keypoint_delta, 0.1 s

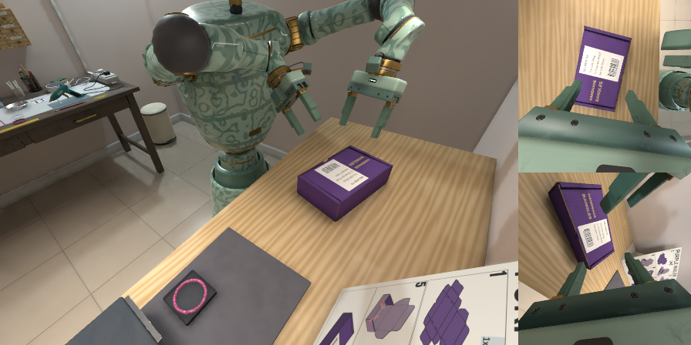R 104 297 553, 46 65 -61, 38 -76 -52, 70. L 229 301 530, -29 93 -24, -60 2 80, 80. Base. Camera 475, -4 63 77, 100 7 0

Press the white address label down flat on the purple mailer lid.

R500500500 L515484509501500502501501502 B500500500
